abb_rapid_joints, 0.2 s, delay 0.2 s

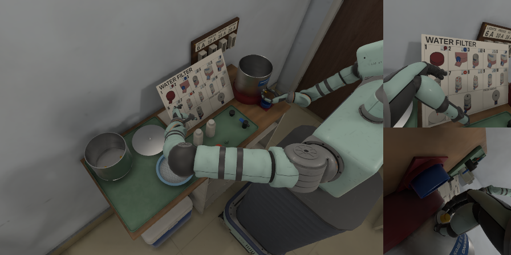R joints 24 62 -80 88 -98 -54 86, 430 -282 889, 100 0 2, 0 99 -17, 27, tips 13 19 105, 18 59 105, 4 58 105. L joints 74 61 -109 86 64 20 83, 545 185 997, 2 -82 -58, -100 -2 0, 81, tips 13 11 103, 18 -90 104, 3 -90 106. Torso joints 372. Base. Camera 37 614 1870, 41 -37 -83, -66 -75 0
T_ROB_R: MoveAbsJ [24.2,62.1,-80.4,88.3,-98.2,-54.0,85.8], vmax, fine, tool0;
T_ROB_R: g_MoveTo 26.8;
T_ROB_R: Set_thumb [13.1,19.2,104.7];
T_ROB_R: Set_index [18.1,59.0,105.0];
T_ROB_R: Set_middle [3.6,58.3,105.4];
T_ROB_L: MoveAbsJ [73.7,61.1,-109.0,85.6,63.8,19.8,82.5], vmax, fine, tool0;
T_ROB_L: g_MoveTo 80.6;
T_ROB_L: Set_thumb [12.5,11.0,103.0];
T_ROB_L: Set_index [17.7,-89.6,104.0];
T_ROB_L: Set_middle [3.4,-89.7,105.7];
Set_torso [371.7];
Set_base [0.0,0.0,0.0];

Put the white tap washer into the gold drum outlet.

T_ROB_R: g_MoveTo 27.3;
T_ROB_R: Set_thumb [13.2,18.0,104.8];
T_ROB_R: Set_index [17.9,60.1,105.1];
T_ROB_R: Set_middle [3.6,59.3,105.5];
T_ROB_L: Set_thumb [12.0,11.3,103.1];
T_ROB_L: Set_index [17.0,-90.4,103.6];
T_ROB_L: Set_middle [3.5,-89.9,105.6];
Set_base [0.0,-0.1,0.0];
